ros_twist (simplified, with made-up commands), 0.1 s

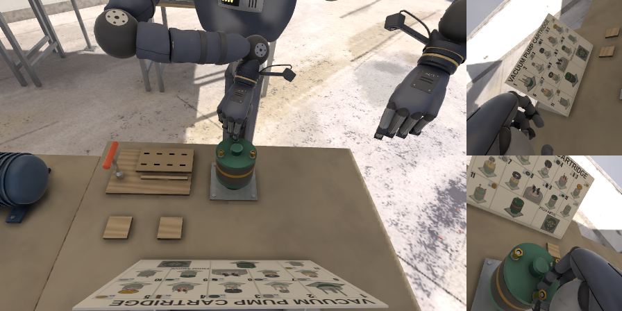R 360 65 998, 3 -1 -100, 98 -18 3, 4, tips 15 33 124, 16 60 126, 7 45 63, -10 41 56, -22 42 51. L 418 371 1150, 1 -1 -100, -91 42 -1, 15, tips 17 -26 106, 17 -68 108, 7 -44 74, -10 -40 66, -21 -39 59. Base. Camera 865 143 1490, -65 -11 -75, -23 97 6

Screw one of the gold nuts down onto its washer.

right_twist: {linear: {x: 0.003, y: 0.000, z: -0.002}, angular: {x: 0.01, y: 0.04, z: 2.04}}
right_gripper: {position: 0.009}
right_thumb: {thumb_x: 0.004, thumb_y: -0.010, thumb_z: 0.000}
right_index: {index_x: -0.001, index_y: 0.013, index_z: -0.005}
right_middle: {middle_x: 0.000, middle_y: 0.000, middle_z: 0.000}
right_ring: {ring_x: 0.000, ring_y: 0.000, ring_z: 0.000}
right_little: {little_x: 0.000, little_y: 0.000, little_z: 0.000}
left_twist: {linear: {x: 0.000, y: 0.000, z: 0.000}, angular: {x: 0.00, y: 0.00, z: 0.00}}
left_gripper: {position: 0.015}
left_thumb: {thumb_x: 0.000, thumb_y: 0.000, thumb_z: 0.000}
left_index: {index_x: 0.000, index_y: 0.000, index_z: 0.000}
left_middle: {middle_x: 0.000, middle_y: 0.000, middle_z: 0.000}
left_ring: {ring_x: 0.000, ring_y: 0.000, ring_z: 0.000}
left_little: {little_x: 0.000, little_y: 0.000, little_z: 0.000}
cmd_vel: {linear: {x: 0.000, y: 0.000}, angular: {z: 0.00}}
